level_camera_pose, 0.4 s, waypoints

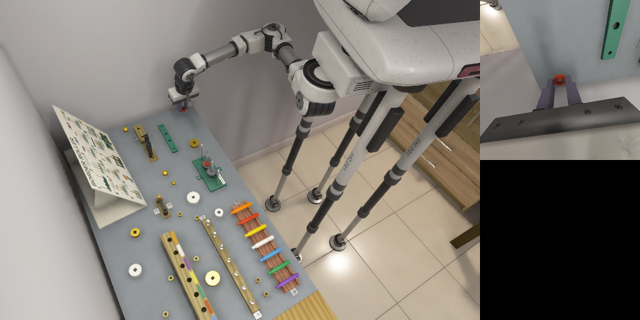R -140 1002 981, -10 98 15, -83 0 -55, 22. Base. Camera 1056, 8 81 59, 100 -10 0
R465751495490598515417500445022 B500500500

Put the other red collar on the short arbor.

R472737479494599516409501459000
